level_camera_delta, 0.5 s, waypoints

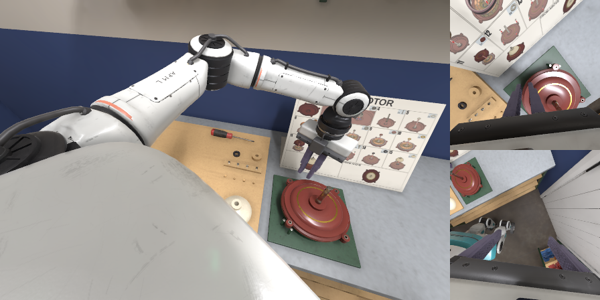R 401 98 -236, 0 100 0, 65 0 -76, 128. L 263 436 326, 1 100 1, 66 0 -75, 19. Base. Head 49 46. Camera 528, 0 72 70, 100 0 0

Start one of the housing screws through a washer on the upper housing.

R500500500500500500500 L368525563500467501500 B500500500 E499500
